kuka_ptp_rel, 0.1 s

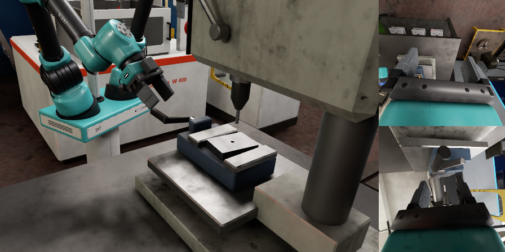R joints 18 14 113 -132 -2 105, 657 -412 221, 75 1 -66, -1 100 1, 56. L joints -44 29 76 -14 89 15, 528 -39 382, 0 0 -100, 50 86 0, 94. Camera 1119 -1048 520, -46 78 -43, 85 52 5

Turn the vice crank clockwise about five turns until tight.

R: PTP_REL {A1 -0.35, A2 -0.69, A3 1.54, A4 -4.73, A5 2.99, A6 6.34}
